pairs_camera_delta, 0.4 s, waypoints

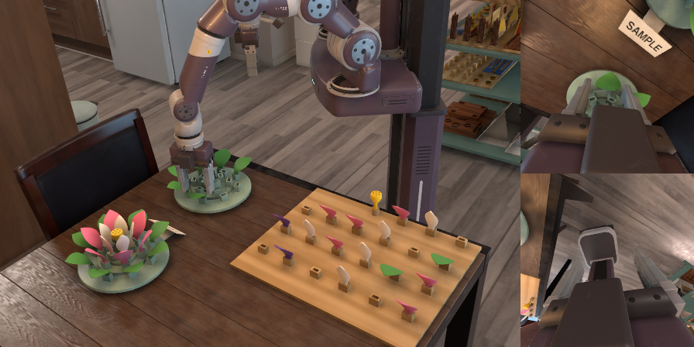R -23 -329 1734, 7 84 54, 1 -54 84, 94. L -158 32 1429, 8 85 53, -95 -9 29, 58. Base. Camera 872, -7 -84 -54

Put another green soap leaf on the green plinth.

R: position x=+1 y=-1 z=+0 rotation rx=+0.1 ry=-0.1 rz=+0.1 | L: position x=+57 y=-15 z=-58 rotation rx=+0.6 ry=-0.2 rz=+0.1 grip=+4 | base forward=+0 left=+0 turn_left=+0.0
